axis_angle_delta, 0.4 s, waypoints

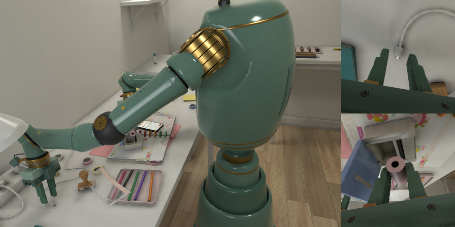R 440 91 831, -25 48 -84, -83 -55 -7, 25. L 530 490 777, -12 16 -98, 8 -98 -17, 30. Base. Camera -140 864 1382, 40 -79 -46, -91 -41 -7

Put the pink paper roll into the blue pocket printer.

right position: 0.4 0.3 -0.4; gripper: 2.0
left position: 0.1 0.0 0.1; rotation: -0.73 0.68 0.01 0.2
base: 0.0 0.0 0.0
